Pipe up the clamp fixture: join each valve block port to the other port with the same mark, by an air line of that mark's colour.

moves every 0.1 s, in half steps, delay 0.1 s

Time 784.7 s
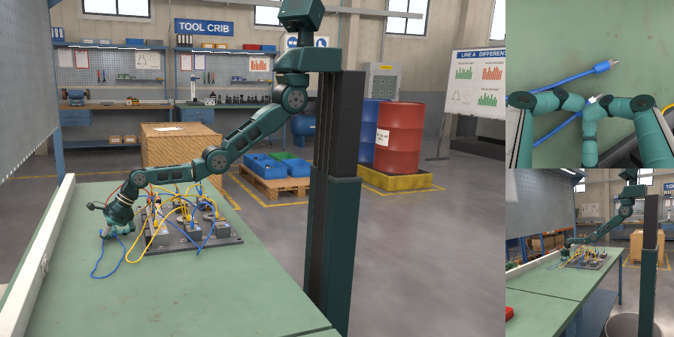C514 R382638563464584541537472589004t500484637i501500629m488507636e470573577

R500460500497500497500
R500442500489498488500t500510493i501500501m511493493
R503420499482494477500
R511398491476492469500m510493493
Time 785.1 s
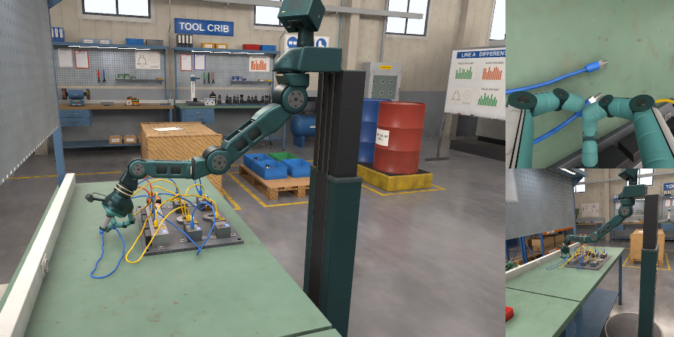C514 R382629563467587537535474590004t500484637i500500629m487507636e470573578

R527388483473490466500t500509493i501501501m510494493
R545390473471488465500i502501501m509494493
R561402463474488464500t500508494i502501502
R576418455474490464500
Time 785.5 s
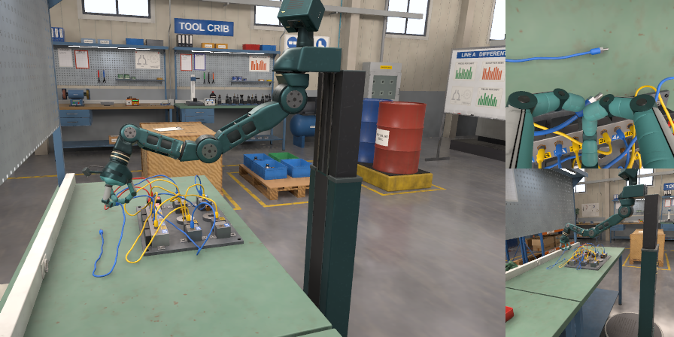C514 R388606559487597518523485596004t500485637i501501630m487507637e462563581

R588436451474490464500m509494493
R597458448476488465500
R600488447474488464500
R598526452471488461500
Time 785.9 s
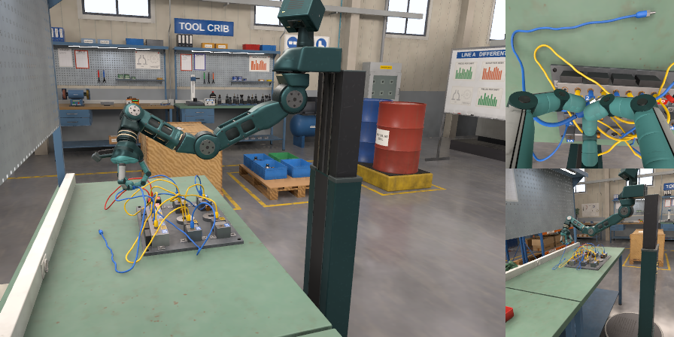C514 R407592548511599500512499599004t500486636i502501629m487507637e461562581

R583564464471490461500
R556596478471492465500
R531606489473494472500
R511588497479498480500
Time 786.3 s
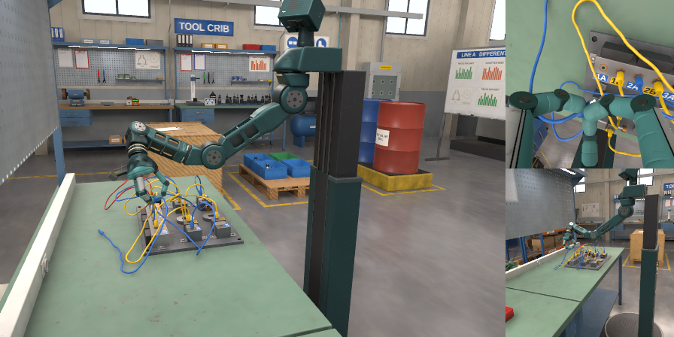C514 R425604540537591482506517598004t500486636i502501629m487507637e467571583

R504556501485500487500
R502524501
hold
R501500498
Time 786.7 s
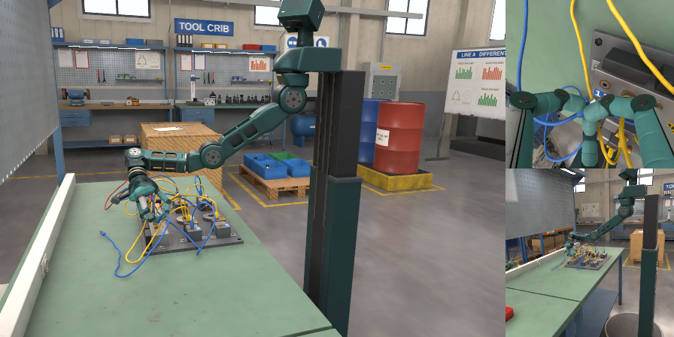C514 R427617540548584473507527596004t500486636i502501629m487507637e466570586

hold
hold
Rm510494492
hold
hold
